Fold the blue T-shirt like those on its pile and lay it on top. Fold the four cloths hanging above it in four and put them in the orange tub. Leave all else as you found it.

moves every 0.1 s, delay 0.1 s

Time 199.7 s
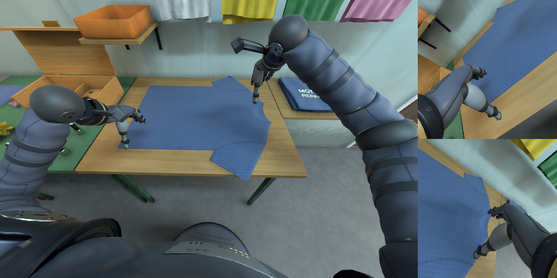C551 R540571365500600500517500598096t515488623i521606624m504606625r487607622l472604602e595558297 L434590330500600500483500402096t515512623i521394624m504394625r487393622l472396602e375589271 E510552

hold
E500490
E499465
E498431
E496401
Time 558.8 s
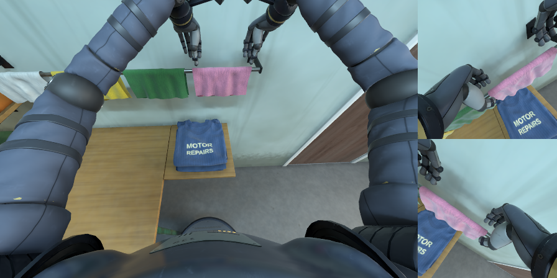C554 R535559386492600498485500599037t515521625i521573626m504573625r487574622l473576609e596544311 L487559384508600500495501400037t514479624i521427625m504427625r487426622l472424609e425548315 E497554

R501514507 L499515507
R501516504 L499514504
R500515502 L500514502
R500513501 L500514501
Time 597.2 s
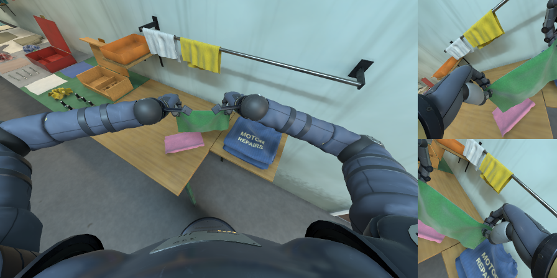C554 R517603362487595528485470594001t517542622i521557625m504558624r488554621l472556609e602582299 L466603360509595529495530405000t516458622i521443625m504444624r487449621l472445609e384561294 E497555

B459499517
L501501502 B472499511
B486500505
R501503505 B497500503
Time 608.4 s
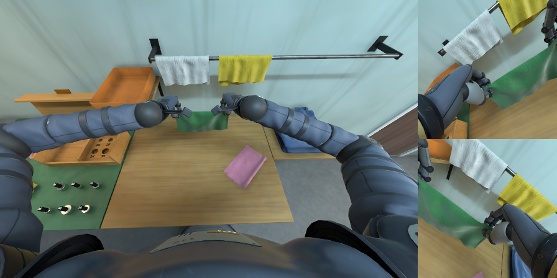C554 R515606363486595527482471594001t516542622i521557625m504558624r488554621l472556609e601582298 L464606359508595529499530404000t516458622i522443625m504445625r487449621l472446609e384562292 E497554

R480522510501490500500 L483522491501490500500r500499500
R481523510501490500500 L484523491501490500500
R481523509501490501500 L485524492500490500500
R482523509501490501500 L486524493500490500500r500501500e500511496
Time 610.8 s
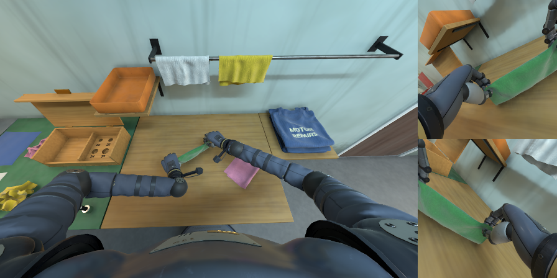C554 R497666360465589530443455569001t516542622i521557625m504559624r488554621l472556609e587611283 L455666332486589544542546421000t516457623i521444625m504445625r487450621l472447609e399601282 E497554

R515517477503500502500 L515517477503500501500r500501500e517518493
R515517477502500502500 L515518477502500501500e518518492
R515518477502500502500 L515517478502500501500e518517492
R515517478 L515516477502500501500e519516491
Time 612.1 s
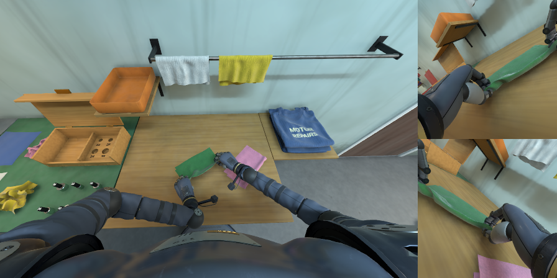C554 R511681340461585535446448566001t516542623i521557625m504559624r488554621l472555609e593620255 L469681312483585550540552425000t515458623i521444625m504445625r487451621l472447609e416617273 E497554

R500499500 Lt501492497
L500499500t500496498i500505498m500501499r500497500l500498500
R500499500t500503499i499496499m500498500r500501500l500501500 Lt500502500i500501499m500498500r500493500l500494500
R500499500499500499500t499495501i500501500m500501501r500506500l500506500 L500499500499500500500t500508502i500496500m500495501r500489500l500493500
R500498500t499490502i500504501m500503501r500508500l499508500 L499498500t500510502i500494500m500493501r500491500l501493500
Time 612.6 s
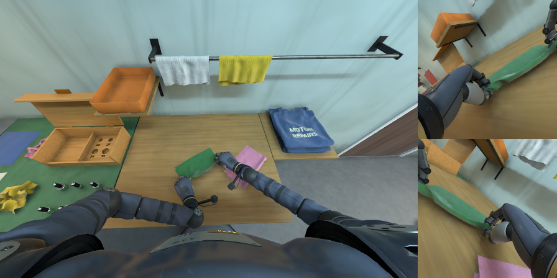C554 R511681340461585535446448566001t516542623i521557625m504559625r488554621l472556609e593620255 L469681312483585549540552424000t515459623i521444625m504444625r487446621l472444609e416617273 E497554

R500498500499500499500t499489501i500505500m500504500r500507500l500507500 L499498500499500499500t500509501r500493500l500494500
Rt500490501i500506500m500505500r500506500l500507500 L500499500t500507500i500494500m500495500r500494500l500493500
R499499500t500496500i500503500m500502500r500503500l501503500 L500499500499500499500t500503500i500497500r500496500
R500499500499500499500t500495500i500505500m500505500r500506500l500506500 L500499500t500505500i500495500m500495500r500494500l500494500
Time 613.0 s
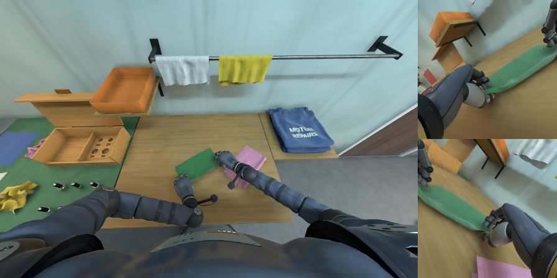C554 R511680340462586534445450567018t515530624i521563625m504563625r488563621l472566609e594619256 L469680312484586548541550424018t515470624i521437625m504437625r487437621l472435609e415617273 E497554

R500498500r500504500l500504500 L500498500499500500500r500496500
Rt500494500i500506500m500506500r500506500l500506500 L500498500499500500500t500506500i500495500m500495500r500494500l500494500
R500499500499500500500t500496500i500504500m500503500r500503500l500503500 Lt500503500r500497500l500497500
R500498500499500499500t500495500i500505500m500505500r500505500l500505500 L500499500499500499500t500505500i500495500m500495500r500496500l500495500
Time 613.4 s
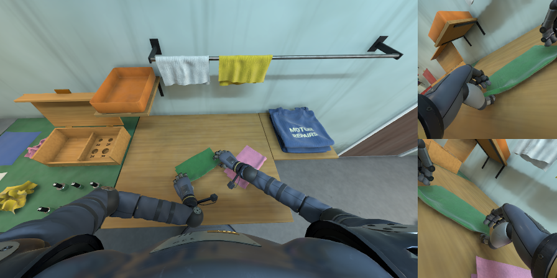C554 R511680340463587533445451567028t515525624i521568625m504569625r488569621l472571609e594619257 L469680312484587547541549423028t515475624i521432625m504432625r487431621l472429609e414616273 E497554

Rt500496500
Ri500503500m500503500r500503500l500503500 Lt500504500i500497500m500497500r500497500l500497500
L500499500l500498500
Rm500501500
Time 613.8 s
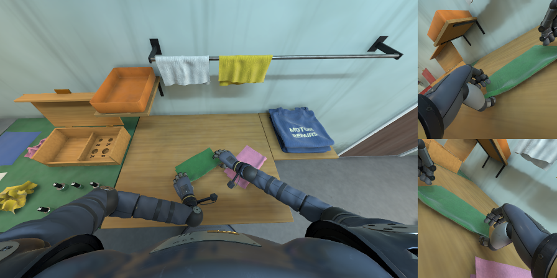C554 R511680340463587532444452568036t515521624i521573625m504573625r487573621l472575609e595618258 L469680312485587546541548423036t515479624i521427625m504427626r487427621l472425609e414616274 E497554

hold
hold
R504499494 L504500494i500499500m500499500r500499500
R508496488 L508497488499501500500t500503500i500497500m500497500r500497500l500498500e505502500
R508488487499501499500 L508486487497504499500e496496504
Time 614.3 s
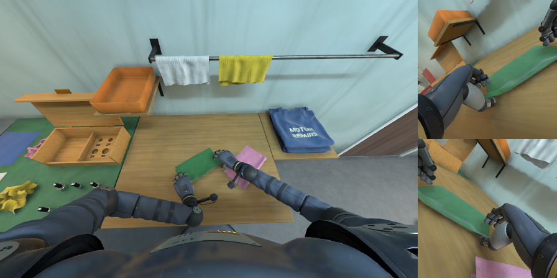C554 R511679339463587532444452568037t515521624i521573625m504573625r487574622l472575609e595618256 L469679311485587546541548423038t515480624i521427625m504427626r487426621l472424609e414616273 E497554

R505479490498502499500 L505476491494508497500t500503500i500497500m500497500r500497500l500497500e483488508
R503475495497503498500 L501473496492511496500e475482511
R501475498497503498500 L499476500491513496500t500502500i500498500m500498500r500498500l500498500e473478512
R502475500498504498500 L499483503491514498500
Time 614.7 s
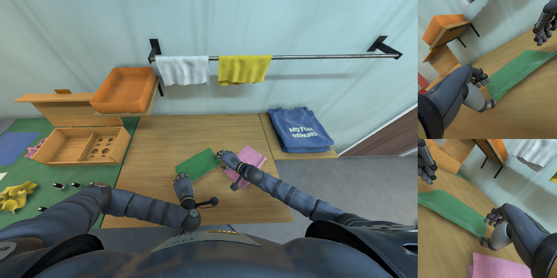C554 R514670334466589530446455571037t515521624i521573625m504573625r487574621l472575609e602614253 L472669307494592539532539414045t515483624i521423625m504423626r487423621l472421609e406609278 E497555

R507477499498504499500 L501488506492515500500l500498500
R514478498498504499500 L503492510493516501500l500499500
R521480499499504499500 L504494514494516501500t500501500i500499500m500499500r500499500l500499500
R527481500499504499500 L504495517494516501500e488475514
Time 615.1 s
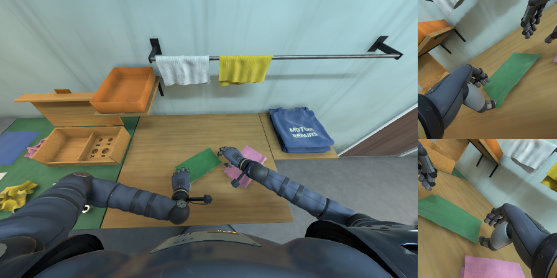C554 R518661334470590530449458575037t515521624i521573625m504573625r487574621l472575609e606612252 L473665309501596529514529405047t515484624i521422625m504422626r487422621l472419609e399602281 E497554

R530483499499504500500 L505495519494515501500t500501500i500499500l500499500e490475515
R532484499500504500500 L505495520495515502500e493477514
R533485499500504500500 L505496521496514502500t500501500i500499500m500499500r500499500l500499500e495478513
R533485499499504499500 L504497520496513502500
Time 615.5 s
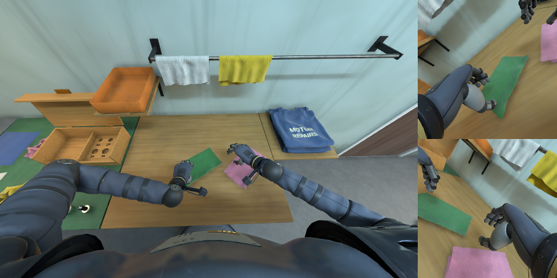C554 R532653333472591531454459579037t515521624i521573625m504573625r487574621l472575609e617601247 L475663317505598520488520403048t515485624i521421625m504421626r487421621l472419609e395590288 E497554

R533486499499504499500 L504498519496513502500t500502500i500499500r500499500l500499500
R533486500499504500500 L505498518497513502500
R533485500499504500500e519471493 L505498517497513502500i500499500m500499500r500499500
R533484499499505499500e518470493 L505499514497513502500
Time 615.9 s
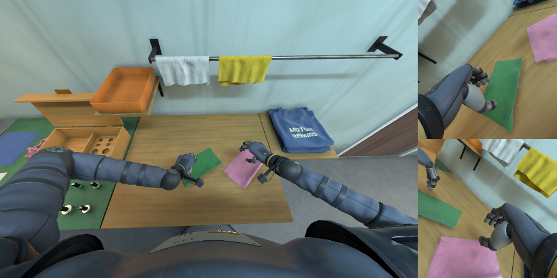C554 R545648333474591531458460581037t515521624i521573625m504573625r487574621l472575609e623593244 L477663324505599514471515405051t514486624i521421625m504420626r487420621l472418609e394584292 E497554

R533484499499506499500e516471492 L504500512497513501500i500499500l500499500
R533484499499506500500 L503500510497513501500
R532484500499505500500 L503500510498513501500r500499500
R532484499499505499500 L503502510498513502500e507483512
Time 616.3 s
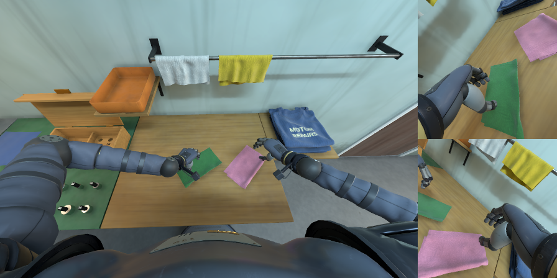C554 R561639333478592532465462586037t515521624i521573625m504573625r487574622l472575609e632576240 L479662330504600508451509414052t514487624i521420625m504420626r487419621l472417609e395576297 E497554

R532484499499506499500 L504503509497512502500t501501500i500499500m500499500
R532484500499506500500 L504503509497512502500
R531485500499506500500e505477487 L504504508498511501500r500499500l501499500
R531485500499506499500e503483483 L503504507498511501500t500501500
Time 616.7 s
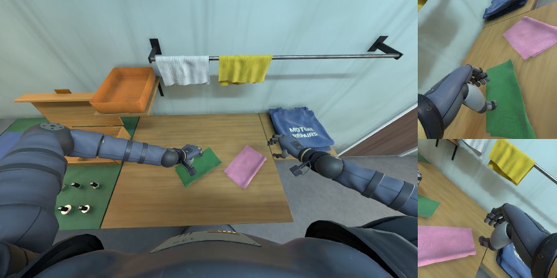C554 R573633333480593532471463588037t515521624i521573625m504573625r487574621l472575609e634566237 L480664334503600504437505423053t515487624i521419625m504419626r487419621l472417609e398570301 E497554

R533484499499506499500e501487480 L503505506498511501500i500499500m500499500
R534484499500506499500e499491479 L503506506499511501500
R534485500500507499500e498496478 L503506505499510502500
R531486501499506499500e497502480 L503506505499509502500
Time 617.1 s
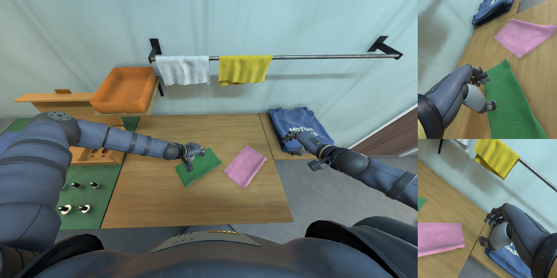C554 R589626332484593533480464591037t515521624i521573625m504573625r487574621l472575609e635560227 L482667337501600501424502436055t515488624i521418625m504418626r487418621l473416609e405565307 E497554

R526488500499505500500e496506482 L502506503499508501500t500501500
R520491500499504500500e497505486 L501505502500506500500
R513494499500503500500e497505491 L501504500500504500500
R506497499e498504495
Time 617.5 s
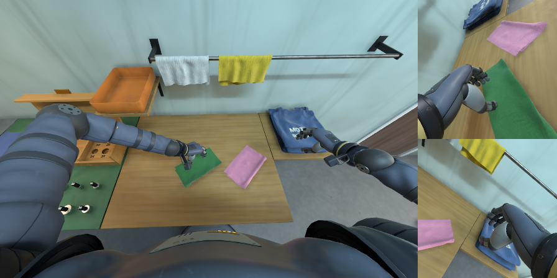C554 R599622332487594533486466593037t515521624i521573625m504573625r487574621l472575609e633562222 L483668338500600500418500443055t515489624i521418625m504418626r487418621l473416609e408563309 E497554

L500500500
hold
hold
L500503499
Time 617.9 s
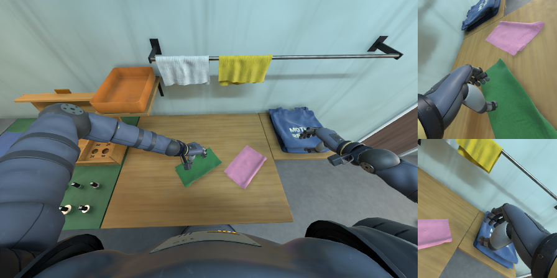C554 R600621332487594533487465593037t515521624i521573625m504573625r487574621l472575609e633562221 L483669338500600500417500445056t515489624i521418625m504418626r487418621l473416609e409563309 E497554

R500499500 L501506497t500498500i500501500m500501500
L502510496t500499500
R500500500 L502512496t500499500r500501500l500501500
L502514496t500499500i500501500
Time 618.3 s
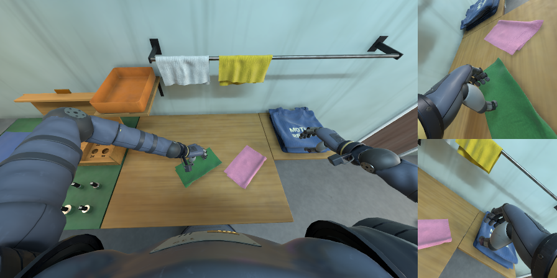C554 R601621332487593533487465593037t515521624i521573625m504573625r487574622l472575609e633562221 L484672337500600500417500445054t515488624i521419625m504419626r487418621l473416609e409566309 E497554

L502514497
L501514498
L500514500
L500513500
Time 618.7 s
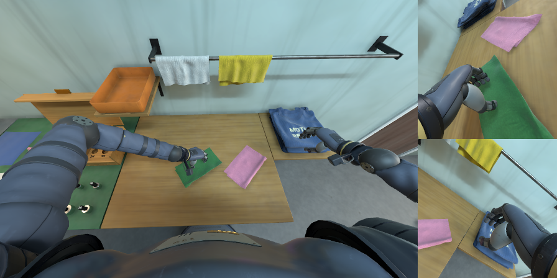C554 R601621332487594533487465593037t515521624i521573625m504573625r487574622l472575609e633562221 L484679336500600500417500445053t515487624i521419625m504419626r487419621l473417609e411573307 E497554

L500511499
L500508500
L500506500
hold
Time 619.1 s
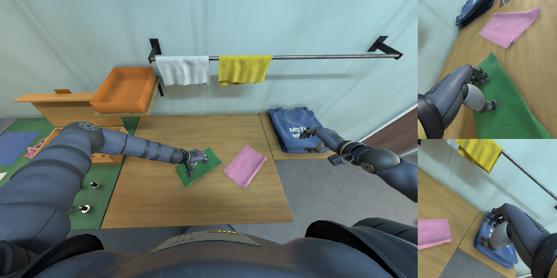C554 R601621332487594533487465593037t515521624i521573625m504573625r487574621l472575609e633562221 L484683336500600500417500445053t515487624i521419625m504419625r487419621l473417609e411576306 E497554

hold
Lm501500500
hold
Lr500503500l500503500
Lt500494500i500503500m500502500r500506500l500506500
Lt500487499i500507500m500503500
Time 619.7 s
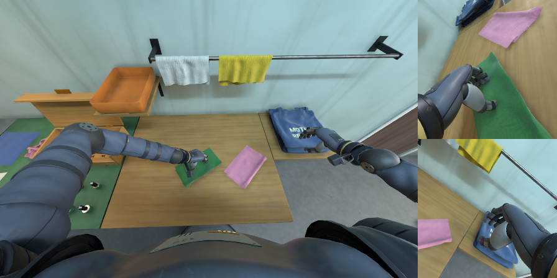C554 R601621332487593533487465593037t515521624i521573625m504573625r487574621l472575609e633562221 L484683336500600500417500445051t515487624i521420625m504420625r487421621l473420609e411577306 E497554

Lt501483497i500509499m500505499r500504500l500504500
Lt501485497i500509499m500506499r500504500l500504500
Lt500492499m500506500r500506500l500505500
Lt500499500r500506500l500505500
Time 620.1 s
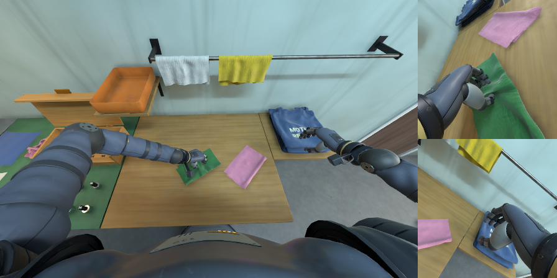C554 R601621332487594533487465593037t515521624i521573625m504573625r487574622l472575609e633562221 L484683336500600500417500445026t516469622i521430624m504426624r487427621l473426609e411577306 E497554

Lt499503501r500505500l500505500
Lm500502500r500503500l500504500
Lt500503501i500500501r500501500l500501500
Lt500505501i500497501m500499500r500498500l500498500
Lt500499500i500500501m499500500r500501500l500501500
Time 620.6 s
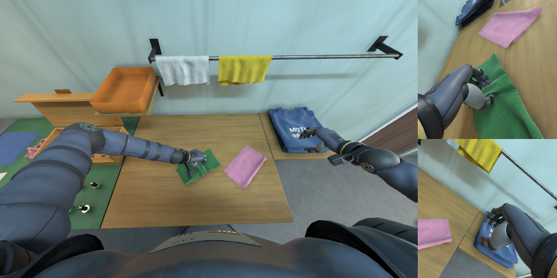C554 R601621332487594533487465593037t515521624i521573625m504573625r487574621l472575609e633562221 L484683336500600500417500445030t515474623i521430625m504428625r487431621l473429609e411577306 E497554

Lt500493499i500503500m500502500
Lt501486497i500506499m500504499
Lt501488497
Lt501491498i500506499m500504500r500502500l500502500
Lm500503500r500503500
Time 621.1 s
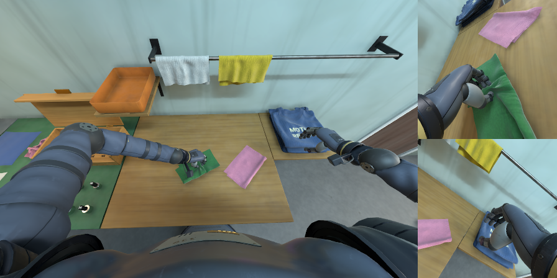C554 R601621332487594533487465593037t515521624i521573625m504573625r487574622l472575609e633562221 L484683336500600500417500445015t516463621i521435624m504431624r487433621l472431609e411577306 E497554

Lt500496499i500504499m500503500l500503500
Lt500496499i500504499m500503499r500503500l500503500
Lm500503500
Ll500502500
Lt500497500i499502500r500502500
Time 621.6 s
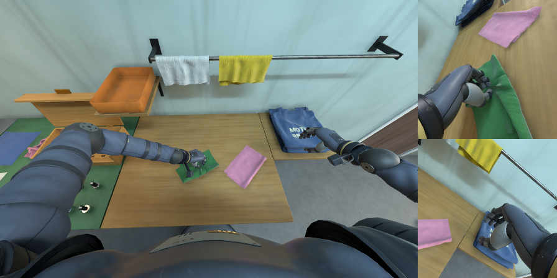C554 R601621332487594533487465593037t515521624i521573625m504573625r487574621l472575609e633562221 L484683336500600500417500445005t517458620i521439623m504436624r487437621l472435609e411577306 E497554

Li499503500m500502500l500502500
Lt500496500
Lt500496499i500504499m500502500r500502500l500502500
Lt500495499i500504499m500503500r500502501l500502500
Li500505499r500503500l500502500
Lr500502500l500502500
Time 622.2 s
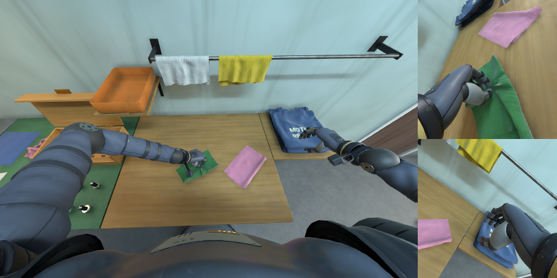C554 R601621332487594533487465593037t515521624i521573625m504573625r487574622l472575609e633562221 L484683336500600500417500445002t517457621i520440624m504438624r487440621l472438609e411577306 E497554

Lt500494498i500506499m500503500r500502500
Lm500503499l500502500
Li500506498r500502500
Lt500493497i500507498m500503499
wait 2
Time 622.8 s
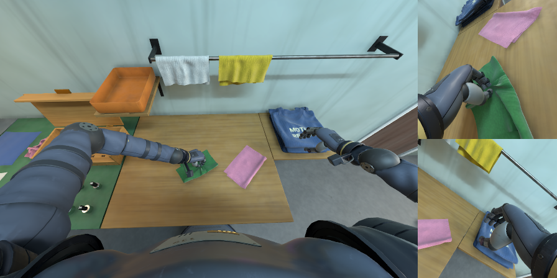C554 R601621332487593533487465593037t515521624i521573625m504573625r487574621l472575609e633562221 L484683336500600500417500445001t517457622i521441625m504441624r487444622l472442609e411577306 E497554

L500499500l500501500
L500496500
L500491500
L500488500r500501500
L500487500
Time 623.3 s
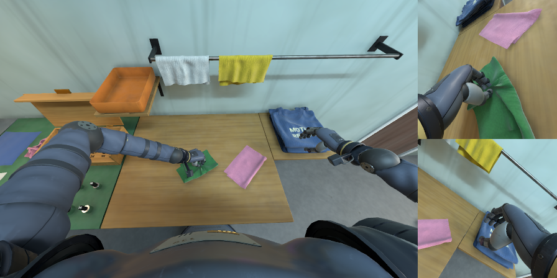C554 R601621332487594533487465593037t515521624i521573625m504573625r487574621l472575609e633562221 L484681336500600500417500445001t517457622i521441625m504441624r487444622l472442609e411575306 E497554

L500487500
L500487500t500492497
L499488500
L499489500
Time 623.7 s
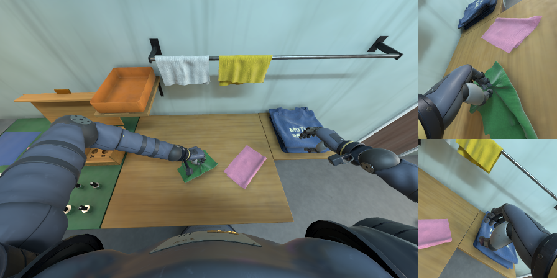C554 R601621332487594533487465593037t515521624i521573625m504573625r487574622l472575609e633562221 L484675336500600500417500445001t517457622i521441625m504441624r487444622l472443609e409569308 E497554

L500490500
L500492500
L500495500
hold
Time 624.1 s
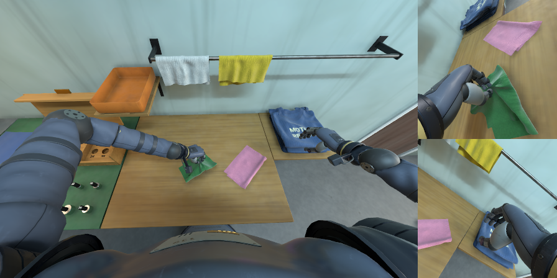C554 R601621332487594533487465593037t515521624i521573625m504573625r487574621l472575609e633562221 L484671336500600500417500445001t517457622i521441625m504441624r487444622l472443609e409566308 E497554

hold
hold
L500502500
L500505499
L500508499
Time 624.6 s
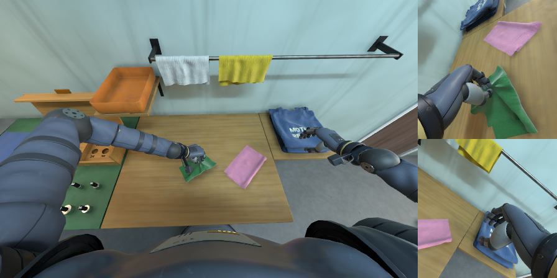C554 R601621332487594533487465593037t515521624i521573625m504573625r487574622l472575609e633562221 L484671336500600500417500445001t517457622i521441625m504441624r487444622l472443609e409567308 E497554

L500511500
L500512500
L500512500
L500512500
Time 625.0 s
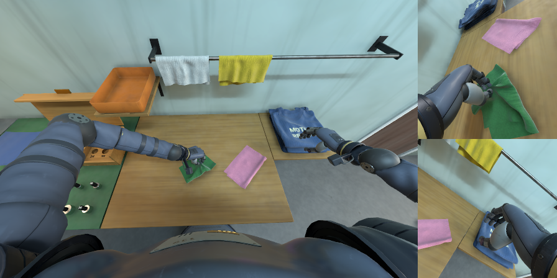C554 R601621332487594533487465593037t515521624i521573625m504573625r487574621l472575609e633562221 L484676336500600500417500445001t517457622i521441625m504441624r487444622l472443609e410571307 E497554

L500512500
L500510500
L500509500
L499507500
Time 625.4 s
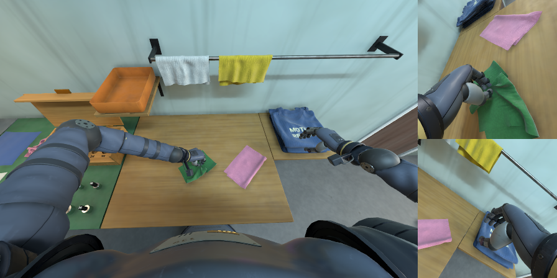C554 R601621332487594533487465593037t515521624i521573625m504573625r487574621l472575609e633562221 L484680336500600500417500445001t517457622i521441625m504441624r487445622l472443609e410575306 E497554

L500506499
hold
hold
hold
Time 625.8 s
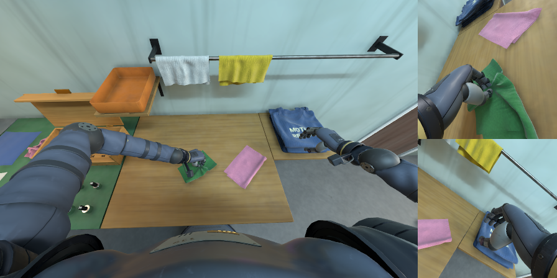C554 R601621332487594533487465593037t515521624i521573625m504573625r487574622l472575609e633562221 L484682336500600500417500445001t516457622i521441625m504441624r487445622l472443609e411577306 E497554

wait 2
L499501500
Lt500493498
Lt500494498i500506498
Lt500495498i500505498
Lt499500500i500503499m500501500r500498500l500498500
Lt499509502i500498500m500497501r500493500l500493500
Lt499512503i500496501m500496501r500492500
Lt499512503i500495501m500496501l501494500
Lt499506501i500497500m500497500
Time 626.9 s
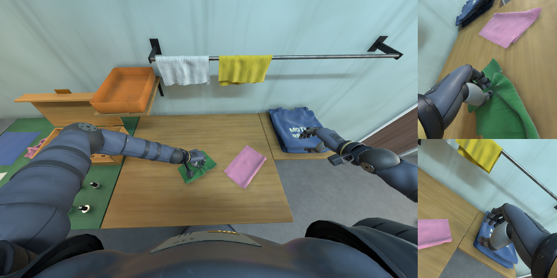C554 R601621332487594533487465593037t515521624i521573625m504573625r487574622l472575609e633562221 L484683336500600500417500445009t516464623i521440625m504439625r487439622l472437609e411577306 E497554

Li500499500m500498500
hold
Lt500502500i500498500m500496500r500498500l500498500
Lm500498500
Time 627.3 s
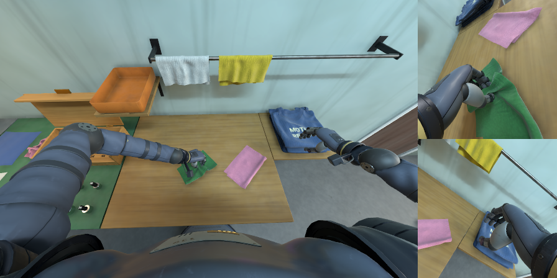C554 R601621332487594533487465593037t515521624i521573625m504573625r487574621l472575609e633562221 L484683336500600500417500445018t515470624i521437625m504436625r487436622l473434609e411577306 E497554

Li500498500
hold
Lt500503500i500497500m500498500r500497500l500497500
hold
hold
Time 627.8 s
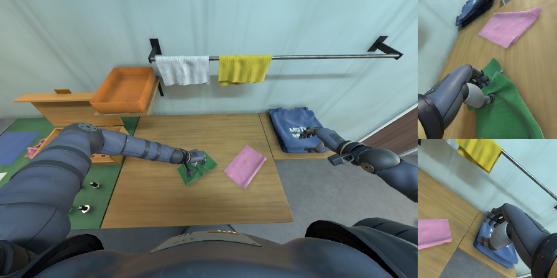C554 R601621332487594533487465593037t515521624i521573625m504573625r487574621l472575609e633562221 L484683336500600500417500445025t515473625i521433625m504433625r487432622l473431609e411577306 E497554

hold
Lt500503500i500497500m500497500r500498500l500497500
hold
Li500498500
hold
Lt500503500i500498500m500497500r500497500l500498500
hold
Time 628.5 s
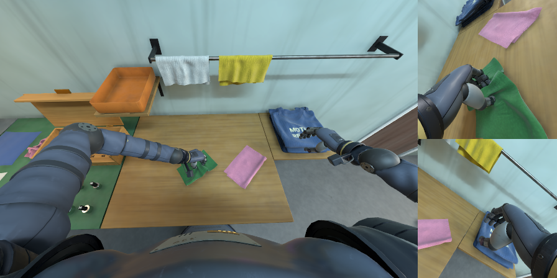C554 R601621332487594533487465593037t515521624i521573625m504573625r487574622l472575609e633562221 L484683336500600500417500445031t515476624i521430625m504430625r487430622l473427609e411577306 E497554

hold
hold
Lt501503500i500497500m500497500r500497500l500497500
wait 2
Lt500501500
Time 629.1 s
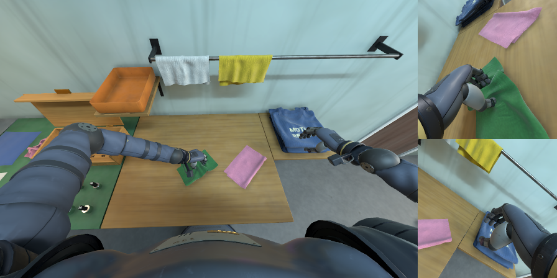C554 R601621332487594533487465593037t515521624i521573625m504573625r487574621l472575609e633562221 L484683336500600500417500445040t515481624i521425625m504425625r487425622l473423609e411577306 E497554

Lt500503500i500498500m500498500r500498500l500497500
hold
Li500498500
hold
Lt500503500i500497500m500497500r501497500l500498500
hold
Lr500498500
hold
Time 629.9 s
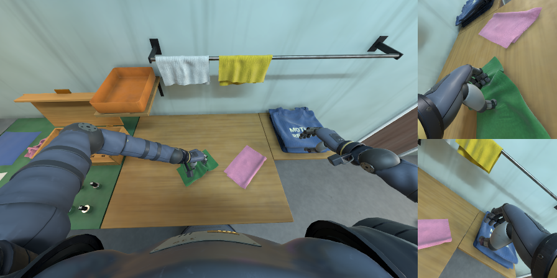C554 R601621332487594533487465593037t515521624i521573625m504573625r487574621l472575609e633562221 L484683336500600500417500445050t515486624i521421625m504421625r487420622l472418610e411577306 E497554

Lt500503500i500497500m500497500r500497500l500497500
hold
Lt500502500
hold
Lt500503500i500497500m500497500r500498500l500498500
hold
Li500498500r500498500
hold
Lt500503500i500498500m500498500r500497500l500497500
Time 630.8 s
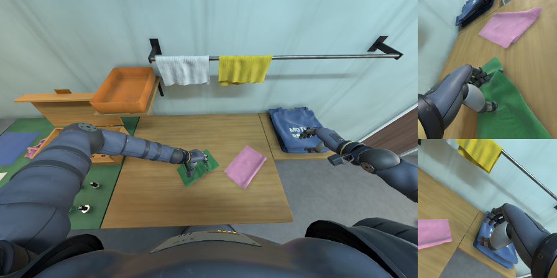C554 R601621332487594533487465593037t515521624i521573625m504573625r487574621l472575609e633562221 L484683336500600500417500445060t515491624i521416625m504415625r488415622l472414610e411577306 E497554

hold
Lt500502500
hold
Lt500502500i500497500m500498501r500498500l500499500
hold
Li500498500m500498500
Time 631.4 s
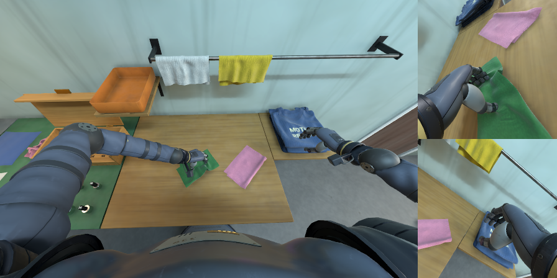C554 R601621332487594533487465593037t515521624i521573625m504573625r487574621l472575609e633562221 L484683336500600500417500445066t515494625i521413625m504413625r488412622l472410609e411577306 E497554

hold
Lt500502500i500499500m500498500r500499500l500498499
hold
Lt500501500
Ll500497499
hold
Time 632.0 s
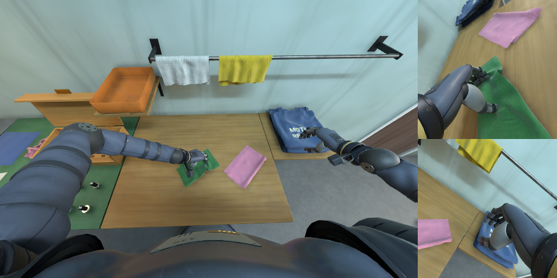C554 R601621332487594533487465593037t515521624i521573625m504573625r487574621l472575609e633562221 L484683336500600500417500445069t515495625i521411625m504411625r488411622l473412609e411577306 E497554

hold
L500496500m500501500l500499500
L500491500i500501500m501500500r500502500l500501500
L500485500t501494500i500504500m500502500r500506500l500505500e499484505
